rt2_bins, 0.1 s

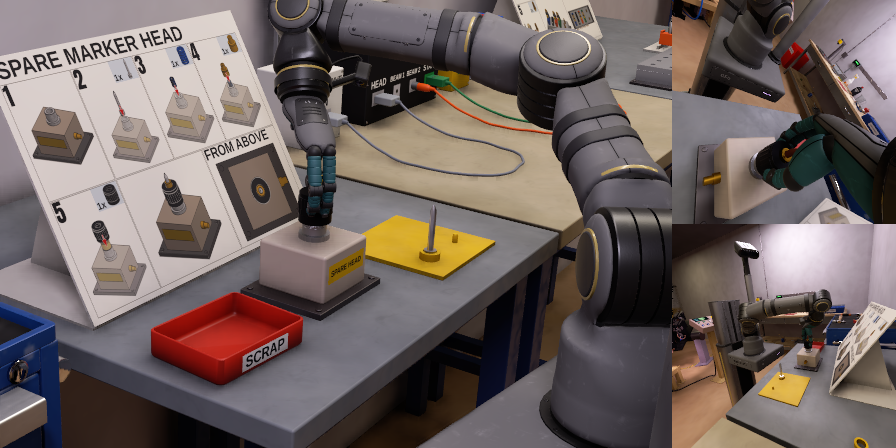R 457 -9 111, 0 1 -100, -75 66 1, 31, tips 13 16 104, 20 60 105, 5 60 105. Base. Camera -309 904 536, 59 -73 -36, -77 -64 5

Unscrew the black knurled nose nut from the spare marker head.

0 128 128 128 127 128 121 203 128 123 129 128 131 128 128 130 128 128 128 128
